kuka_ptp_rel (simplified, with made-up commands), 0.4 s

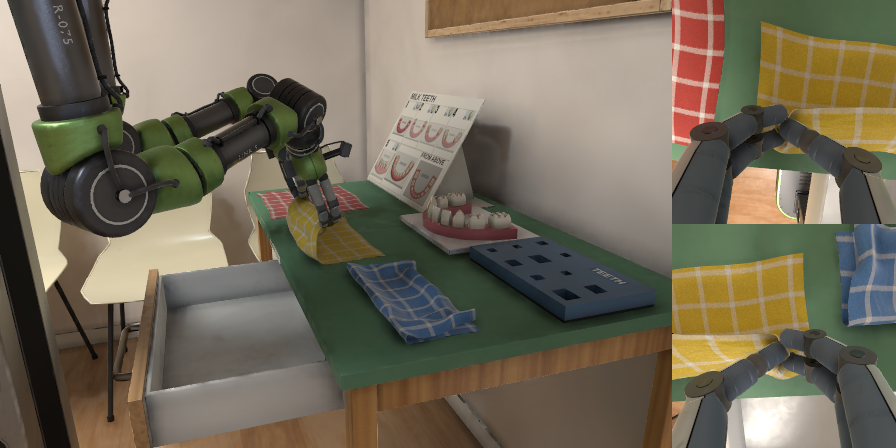R joints -33 -1 108 26 -73 117, 453 53 861, 29 0 -96, 1 -100 0, 0, tips 0 -7 142, 12 5 144, -12 5 144. L joints 20 -7 115 44 -104 77, 452 265 860, 28 0 -96, 1 -100 0, 0, tips 0 5 141, 12 -6 144, -12 -6 144. Torso joints 642. Base. Camera 208 -864 1147, 26 92 -30, 96 -28 -4

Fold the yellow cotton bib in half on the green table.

R: PTP_REL {A1 2.97, A2 5.22, A3 -7.63, A4 3.45, A5 -2.73, A6 -1.10}
L: PTP_REL {A1 -2.19, A2 5.96, A3 -7.81, A4 -1.28, A5 -1.14, A6 3.39}
